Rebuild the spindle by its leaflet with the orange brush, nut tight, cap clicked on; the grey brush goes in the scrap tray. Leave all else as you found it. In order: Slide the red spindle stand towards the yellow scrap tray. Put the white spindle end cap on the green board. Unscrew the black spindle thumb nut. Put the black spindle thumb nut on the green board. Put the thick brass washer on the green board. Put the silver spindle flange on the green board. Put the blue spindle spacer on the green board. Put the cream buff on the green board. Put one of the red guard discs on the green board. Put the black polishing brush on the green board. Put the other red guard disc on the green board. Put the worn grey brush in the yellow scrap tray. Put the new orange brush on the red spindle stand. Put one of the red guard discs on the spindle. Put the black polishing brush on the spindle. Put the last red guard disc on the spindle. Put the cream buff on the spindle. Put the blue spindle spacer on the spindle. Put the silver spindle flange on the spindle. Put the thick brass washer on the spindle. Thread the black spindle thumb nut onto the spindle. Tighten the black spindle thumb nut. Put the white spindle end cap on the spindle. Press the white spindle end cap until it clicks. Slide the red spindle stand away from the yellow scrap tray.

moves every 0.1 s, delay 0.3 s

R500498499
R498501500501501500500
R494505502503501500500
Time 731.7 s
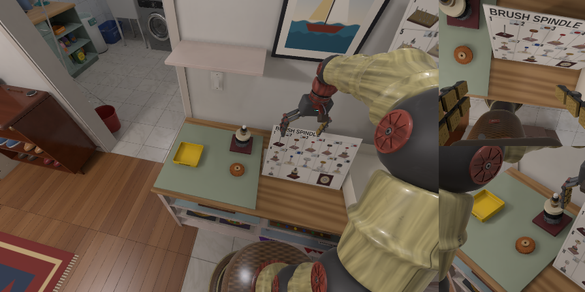C553 R584640370500600500600500496132e559536274

R486513505505501499500
R478522508506502499500
R471530511505502500500
R468533514505501500500
R466535515506501500500
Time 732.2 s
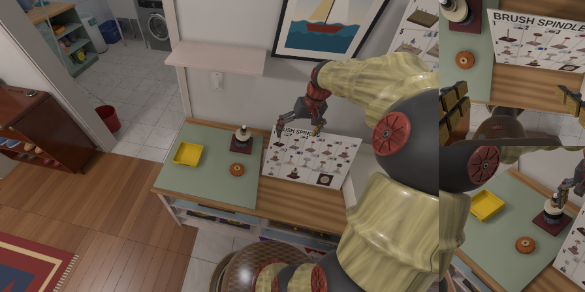C553 R578646372501600506600500494132e557536274

R466535514506501500500
R466534513506501500500
R466534514506501500500
R466535514506501500500
R467535514506501501500
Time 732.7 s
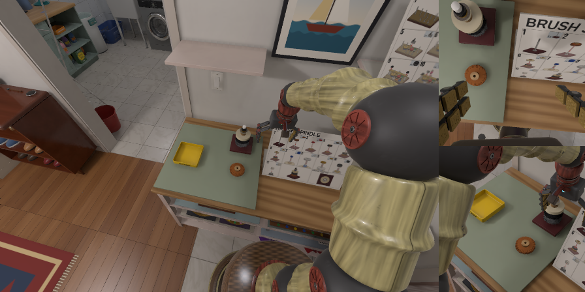C553 R560665381502599515600499491132e553541282

R467535515506501501500
R468535515506501500500
R471535518506501500500
R475536523506501500500
R483534527506501500500
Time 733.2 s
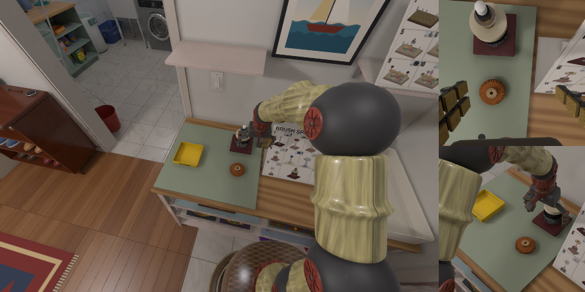C553 R542685389503597524599499488132e546549294

R491531529506501500500
R498522525507501500500
R501513517507501500500
R502504509
hold
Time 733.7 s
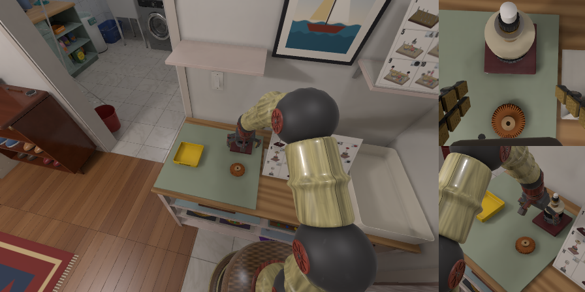C553 R535703403505594533599499486132e541561308

R501499500501500500500
hold
hold
R501498499
hold
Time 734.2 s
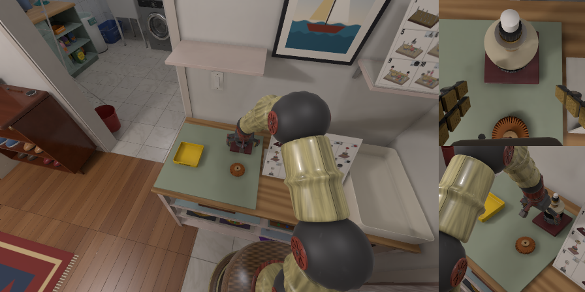C553 R535704406506593537599500485132e541563309

hold
R502496498
R503496498
R502497498
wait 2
R501498500500500500476
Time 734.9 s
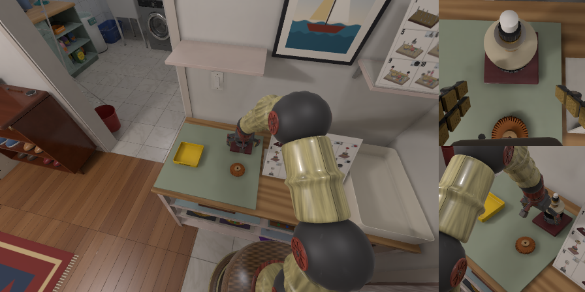C553 R535704405506593537599500485132e541563309

R502498504
R503499511
R505501520
R506502527
R507501532501500500500
R506501530
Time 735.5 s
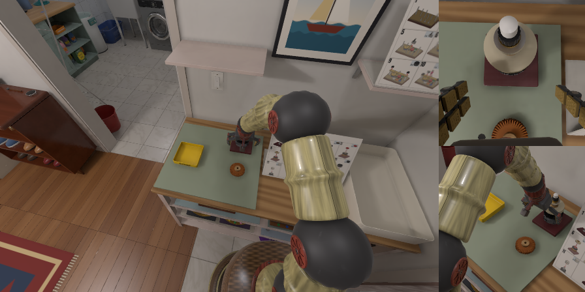C553 R536704409506593536599500485130e542565312

R505500522
R504499513
R502497506
R501497501
hold
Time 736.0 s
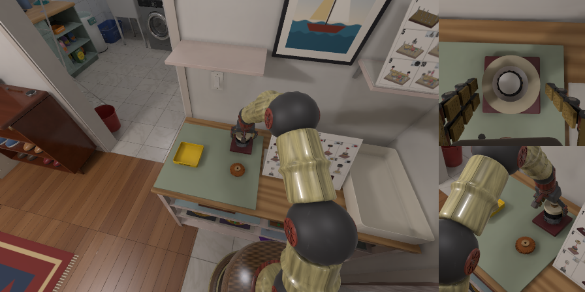C553 R538706423506593537599500485108e543572319

hold
hold
hold
hold
R501499499
hold
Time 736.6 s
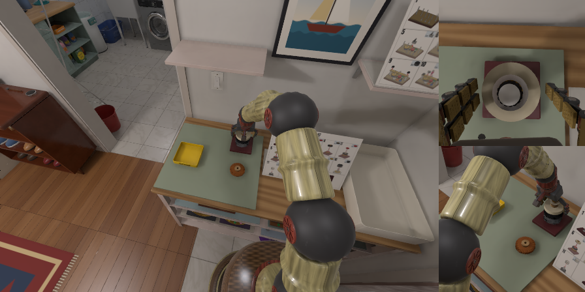C553 R538705425506593537599500485108e543572320

hold
hold
R500498499500500500462
hold
R501498499
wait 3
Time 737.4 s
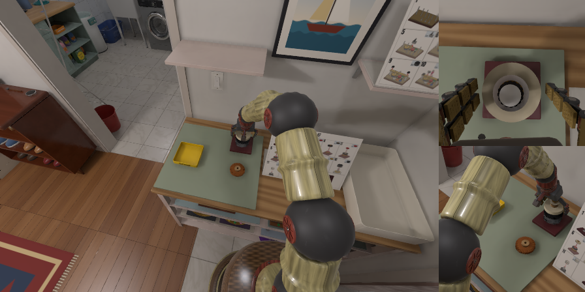C553 R538705425506593537599500485108e542572320

hold
hold
hold
hold
hold
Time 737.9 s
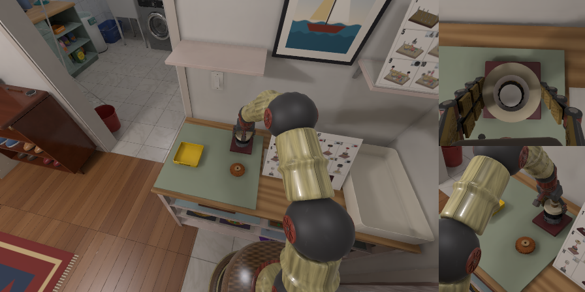C553 R538705425506593537599500485086e543572320

hold
R502496499
R501491499
R501486499
R501482499
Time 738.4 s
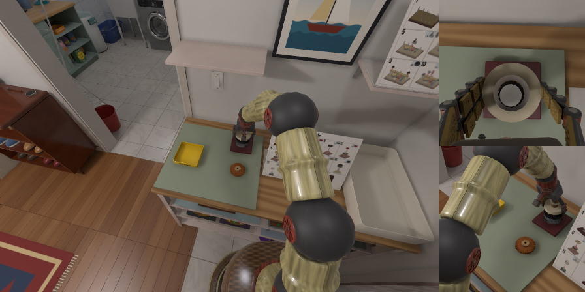C553 R538705425506593537599500485086e543572320

R502480499
hold
hold
hold
hold
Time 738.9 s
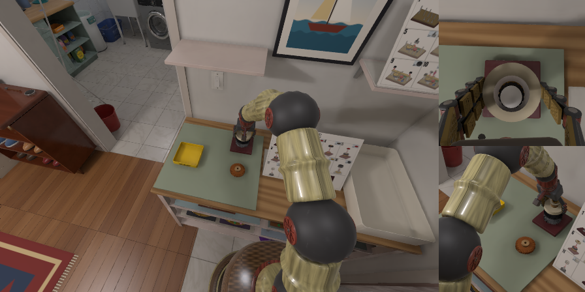C554 R539705422506593535599499485085e543570317

R499480498
hold
hold
hold
hold
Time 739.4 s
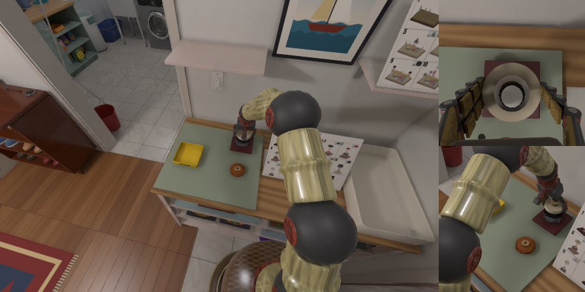C554 R538701423506593536599500485085e543568315

hold
R496489496
R490489492
R481489488
R473489485501500501500
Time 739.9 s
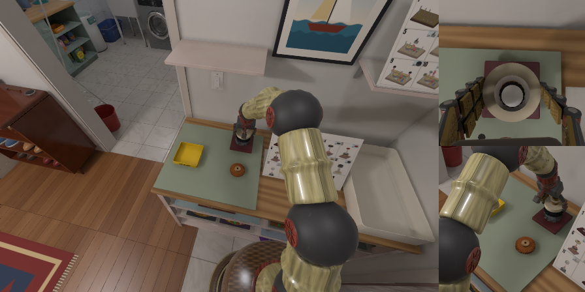C554 R538701423506593537599500485085e542568316

R469490484
R468491483
R469491483
R469491483
R469490483
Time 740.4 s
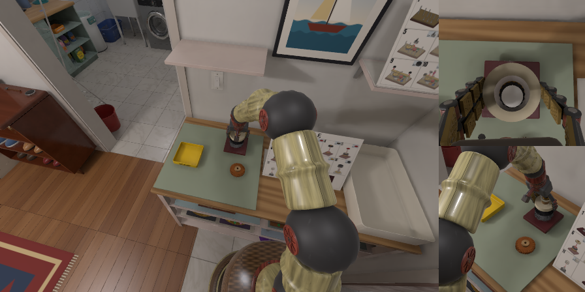C554 R526701417506593537599500485085e536567312

R468489483
R470490484
R474492485
R484496490
R492501494
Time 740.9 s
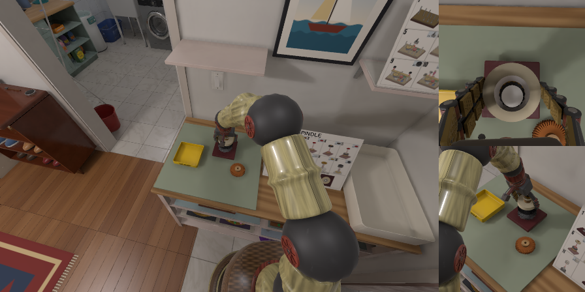C554 R508701410506593537599500485085e528566308

R499503497
R501501499
R501496499
hold
R502496498
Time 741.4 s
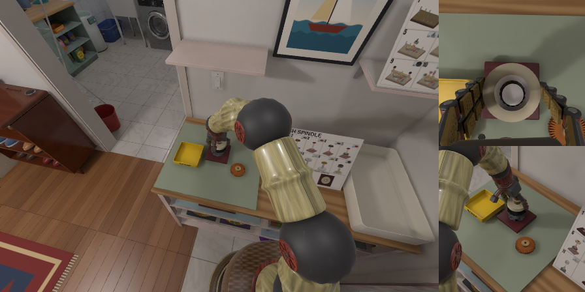C554 R502704407506593537599500485085e525568309

hold
R502503499500499501511
hold
hold
R504502499
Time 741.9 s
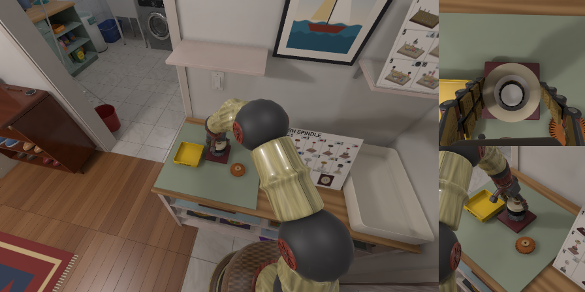C553 R501705408507593537599499485085e525569311

hold
hold
R501501495
R501498496
R501496498499499500500
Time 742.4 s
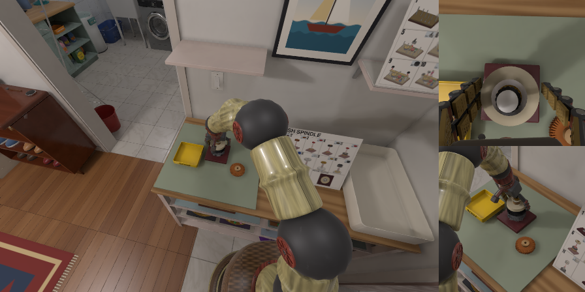C553 R501706409506593537599500485096e524570311

R502492499496495500500
R502488499492490501500
R502483499490487501500
R501480498489486500500
R501476498489486500500
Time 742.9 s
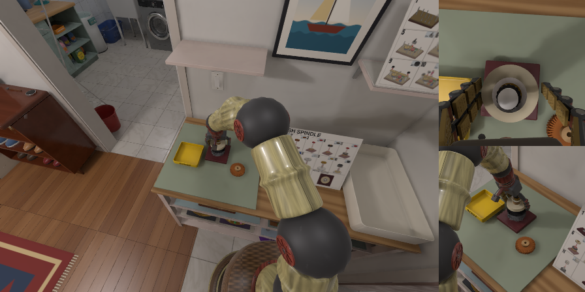C553 R501703409503595532600500493096e526568312

R501474499489486499500
R501474500490486499500
R501477499489486498500
R501481498489486497500
R502485498491487497500
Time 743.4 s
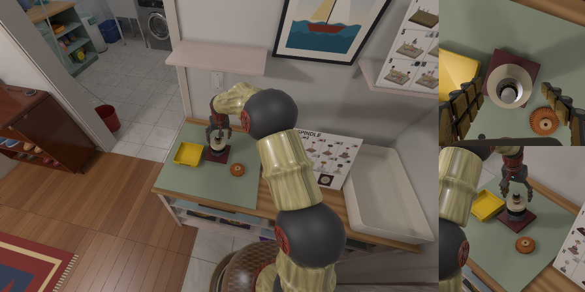C553 R501691409497599513598500520096e529565315

R502490499494493498500
R502492499498498499500
hold
hold
hold
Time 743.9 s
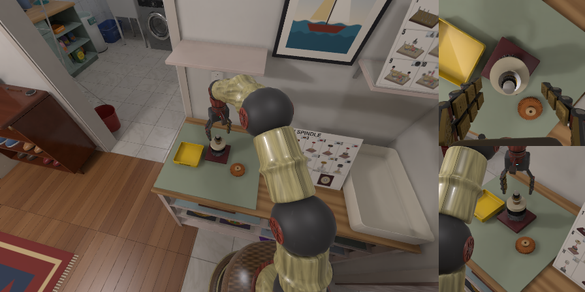C553 R501685408500600500593500536096e528567318

hold
R498502499500500501460
R496505498500500501460
R498503498500500500460
R500499499
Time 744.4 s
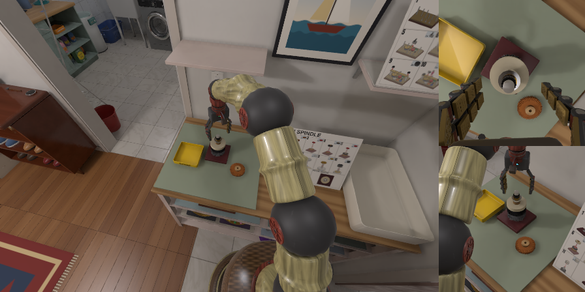C553 R501685408500600500593500536096e528568318

R501497499500500500460
R501498498500500500460
R501498499500500500460
R501498499500500500460
hold
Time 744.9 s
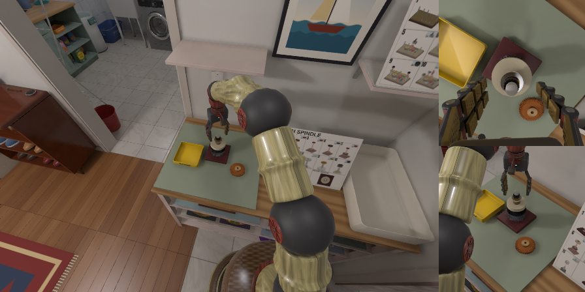C553 R500686408500600500593500536073e527568319

hold
hold
hold
hold
R501498499500500501478
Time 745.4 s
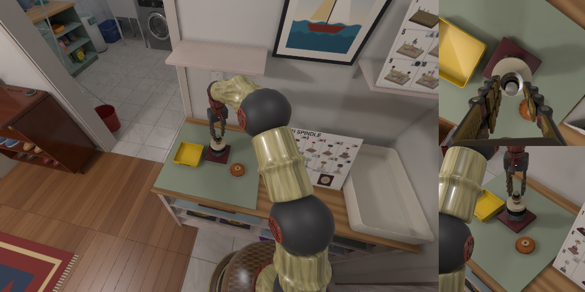C553 R500686408500600500593500536033e527568319

hold
hold
hold
hold
hold
hold
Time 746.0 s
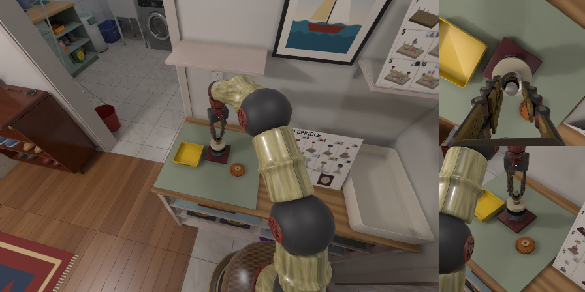C553 R500686408499600500593501536027e528568319

hold
R501498498500500500492
hold
hold
R501496498
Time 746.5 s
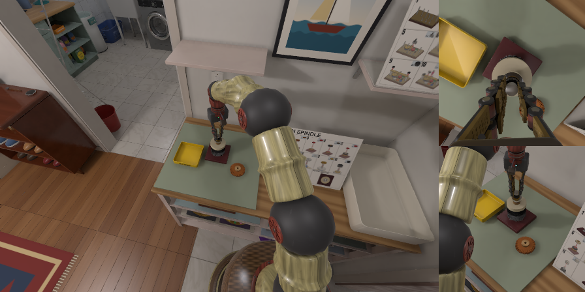C553 R500686408500600500593500536018e528568319

R501493498
R501491498
R501488498
R501485499
R501484499
R502491499500500500500
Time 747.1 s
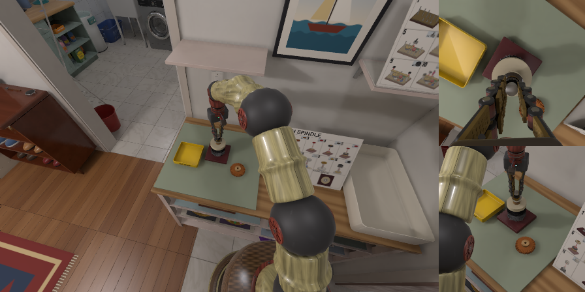C554 R500686407500600499593500536018e528567317

R501493500
R501495500
hold
hold
hold
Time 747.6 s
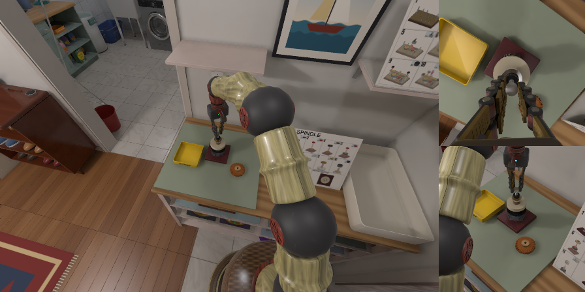C553 R500680408500600500593500536018e528566317

hold
R499492498
R497487495
R491487485
R483492474
R475499466
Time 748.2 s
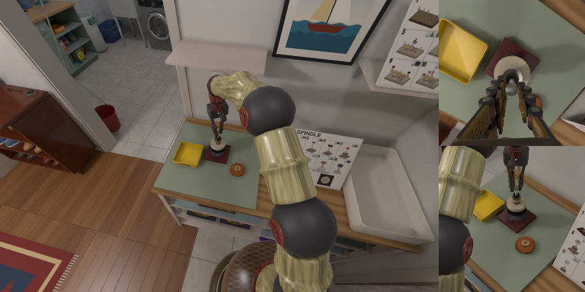C553 R499678407500600500593500536018e528565315

R472506463
R474517464
R477526467
R480535470
R481537473
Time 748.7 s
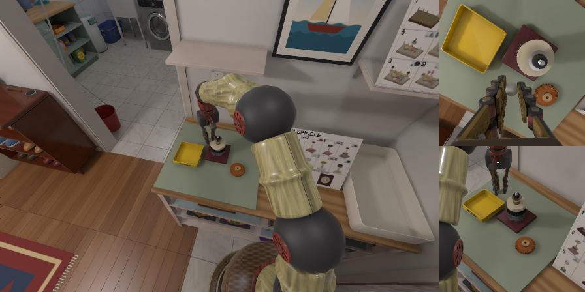C553 R487680392500600500593500536018e523559307

R483539476
R486541478
R490544483
R492546487
R496545492
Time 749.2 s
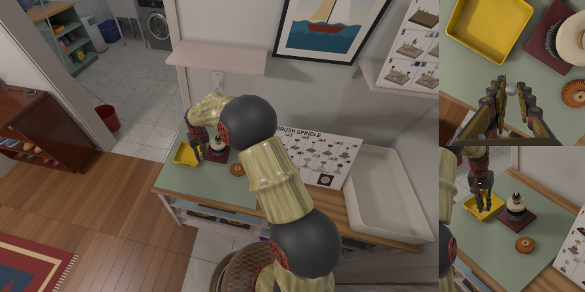C553 R477701378500600500593500536018e515565307

R499541495
R500530498
R501518498
R501507498
hold
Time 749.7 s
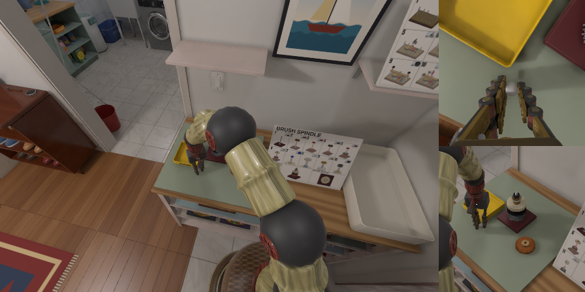C553 R474725374500600499593500536018e509577314

R501499499
hold
R501499499500500500523
hold
hold
hold
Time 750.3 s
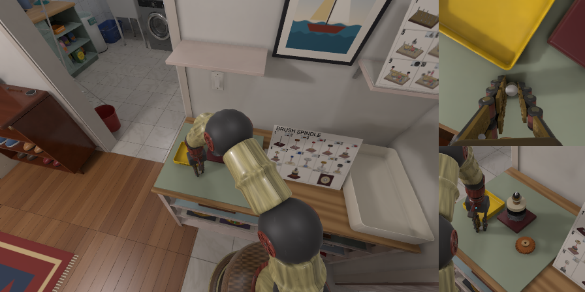C553 R474727375500600500593500536018e509579315

hold
hold
hold
hold
R501498499
R501492499
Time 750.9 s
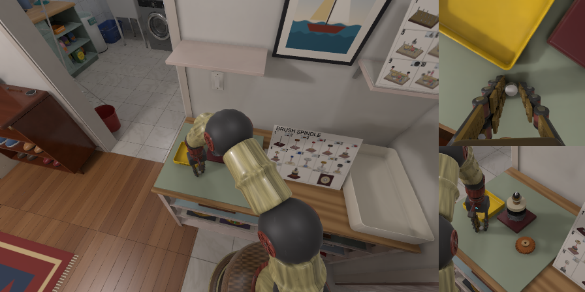C553 R474727375500600500593500536038e509579315

R501483499
R501467501
R503455502
R506449506
R511449511
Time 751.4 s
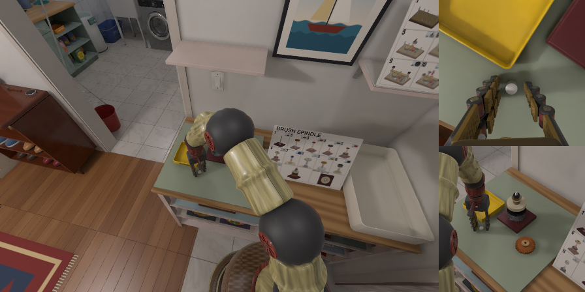C553 R474723374500600500593500536041e511574312

R515451518
R518454523
R522458527
R524462530
R527469533
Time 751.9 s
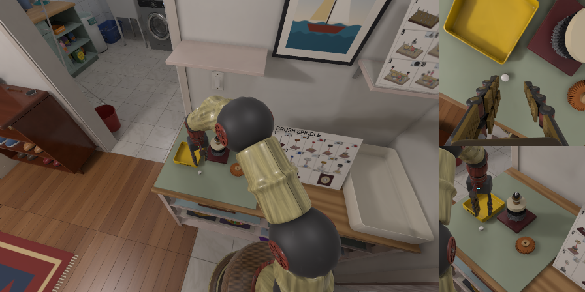C553 R479697381499600500593501536041e518563307

R529477536
R530488536
R529496534
R522501525
R514500515
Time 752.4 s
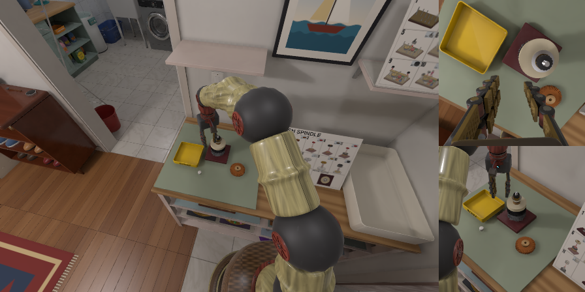C553 R492681399499600500593501536041e526563313

R506499505
hold
hold
hold
R501506499
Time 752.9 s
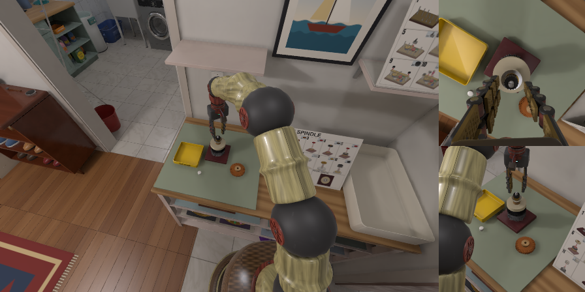C553 R500681408499600499593501536041e528567317

R501514499
R501518498
R500515498
R500508498
hold
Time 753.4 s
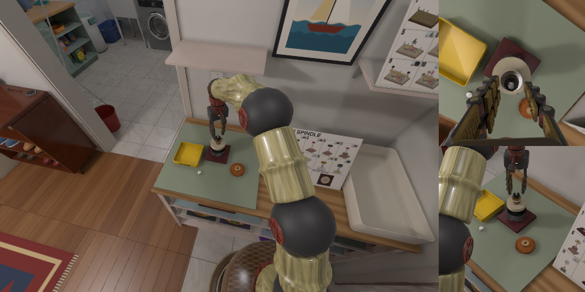C553 R500686408500600500593500536041e527569319

hold
hold
R501498499500500500478
hold
hold
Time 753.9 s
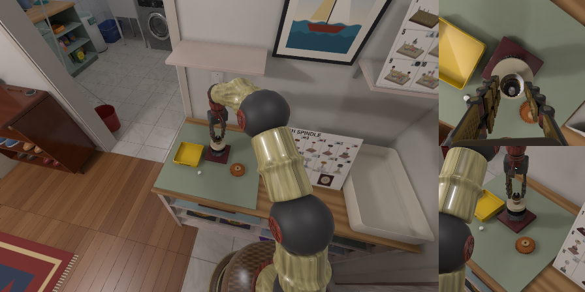C553 R500689408500600500593500536041e527570319

hold
hold
hold
hold
hold
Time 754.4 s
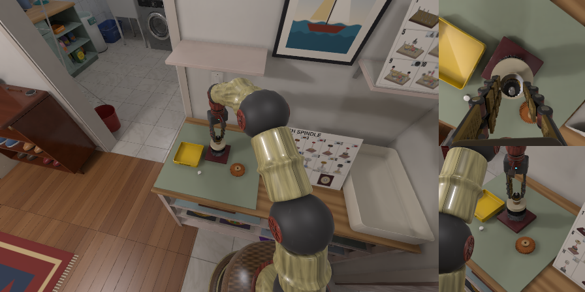C553 R500689408500600500593500536030e527570319

hold
hold
R501498498500496500490
R501498498500477500500
R501498498500457500500
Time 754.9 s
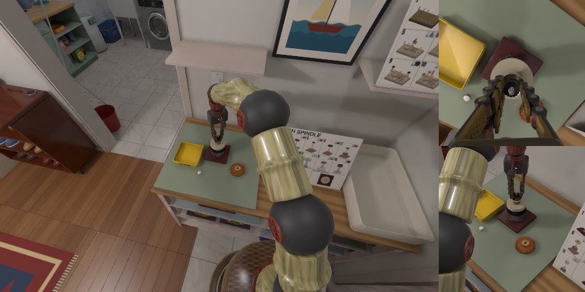C553 R500689408500600500593500536026e527570319

R501497498500448500500
R501497499500446500500
R501497499500445500500
R502497499499445500500
R502497499499445500500
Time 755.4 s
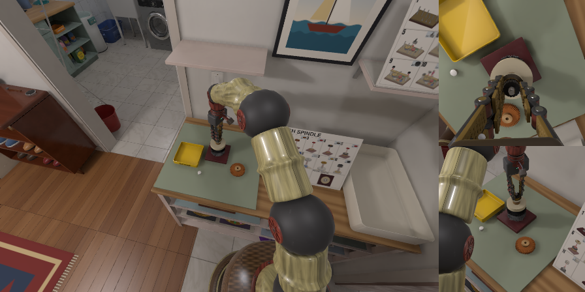C553 R500689408500600500546500589025e527570319

R502497499499445500500
R502497499499445500500
R502496499499446500500
R502496499500446500500
R502496499500445500500
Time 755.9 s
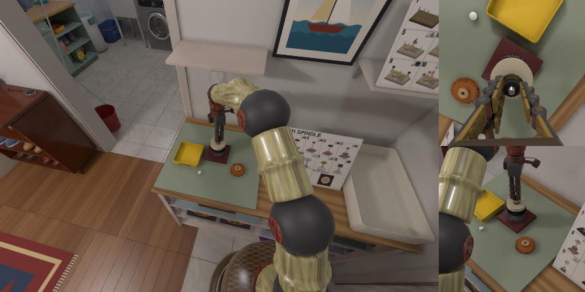C553 R500689408500600500448500585025e527570319

R502496499500445500500
R502496500500449500500
R502496500500468500500
hold
hold
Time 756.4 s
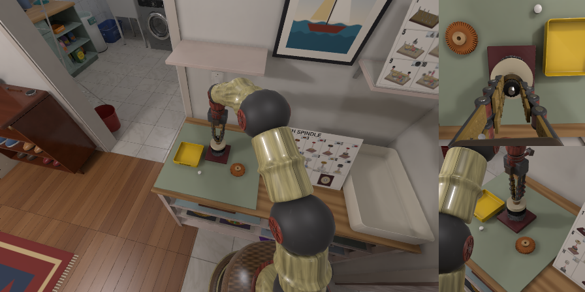C553 R500689408500600500400500503025e528570319

R502496500500500500500
hold
hold
R502496500501501500511
hold
